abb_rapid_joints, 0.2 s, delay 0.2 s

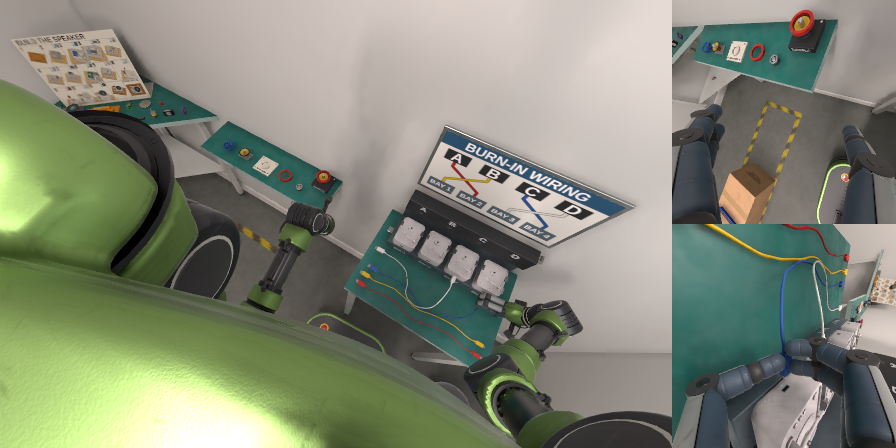R joints 35 11 59 10 -75 -126, 440 -337 51, 6 77 -64, 0 64 77, 1, tips 0 -7 126, 12 10 131, -12 12 132. L joints 4 -22 117 11 -71 81, 416 290 181, 37 51 -77, 19 -86 -48, 126, tips 0 75 145, 12 -74 147, -12 -74 147. Torso joints 814. Base. Camera 87 27 998, 38 20 -90, 46 -89 0
T_ROB_R: MoveAbsJ [35.1,11.3,59.5,10.4,-74.8,-125.7], vmax, fine, tool0;
T_ROB_R: g_MoveTo 0.9;
T_ROB_R: Set_thumb [0.0,-7.4,125.7];
T_ROB_R: Set_index [11.5,9.5,130.8];
T_ROB_R: Set_middle [-11.5,11.7,131.7];
T_ROB_L: MoveAbsJ [3.8,-22.2,117.3,11.2,-71.5,81.1], vmax, fine, tool0;
T_ROB_L: g_MoveTo 126.1;
T_ROB_L: Set_thumb [0.0,75.2,145.4];
T_ROB_L: Set_index [11.5,-74.0,146.6];
T_ROB_L: Set_middle [-11.5,-74.0,146.6];
Set_torso [814.1];
Set_base [0.0,0.0,0.0];

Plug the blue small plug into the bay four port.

T_ROB_R: MoveAbsJ [34.2,12.2,58.5,9.6,-74.8,-124.0], vmax, fine, tool0;
T_ROB_R: g_MoveTo 0.0;
T_ROB_R: Set_thumb [0.0,3.1,119.1];
T_ROB_R: Set_index [11.5,-2.0,123.6];
T_ROB_R: Set_middle [-11.5,-1.3,123.4];
T_ROB_L: Set_index [11.5,-74.1,146.5];
T_ROB_L: Set_middle [-11.5,-74.1,146.5];
